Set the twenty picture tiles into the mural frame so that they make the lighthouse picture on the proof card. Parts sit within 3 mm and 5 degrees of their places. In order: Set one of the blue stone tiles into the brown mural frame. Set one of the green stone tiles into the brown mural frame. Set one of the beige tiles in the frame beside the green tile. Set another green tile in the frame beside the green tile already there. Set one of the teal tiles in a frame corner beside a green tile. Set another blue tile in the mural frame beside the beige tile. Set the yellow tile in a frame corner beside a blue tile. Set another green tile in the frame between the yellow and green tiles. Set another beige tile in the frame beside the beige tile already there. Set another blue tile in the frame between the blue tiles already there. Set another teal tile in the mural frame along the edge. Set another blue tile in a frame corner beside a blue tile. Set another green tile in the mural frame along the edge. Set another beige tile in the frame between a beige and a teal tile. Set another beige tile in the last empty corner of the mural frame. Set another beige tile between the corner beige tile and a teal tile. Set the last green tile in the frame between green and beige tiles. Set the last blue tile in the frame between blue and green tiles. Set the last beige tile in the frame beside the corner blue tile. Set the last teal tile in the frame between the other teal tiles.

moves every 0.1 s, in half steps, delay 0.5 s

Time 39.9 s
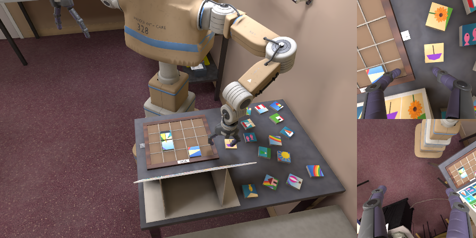C548 R399606460500600500588500452126t500426646i500574647e393541515 L551700390498599510600503491068t500543646i500458646e588605414

L571516495493510498500
L545512496
L527508499498502499500
hold
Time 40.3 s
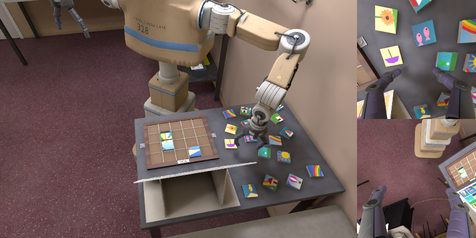C548 R399606460500600500588500452126t500426646i500574647e393541515 L578701388499600504598502480068t500543646i500458646e601605426

L503498503
hold
hold
hold
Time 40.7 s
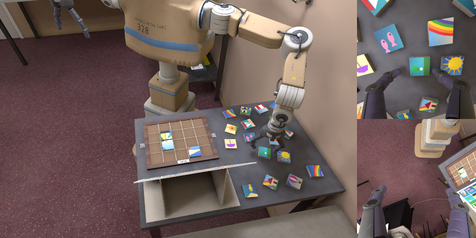C548 R399606460500600500588500452126t500426646i500574647e393541515 L594705386499600500597501474068t500543646i500458646e605606431

hold
L497496503
L494496502
hold
L499496502
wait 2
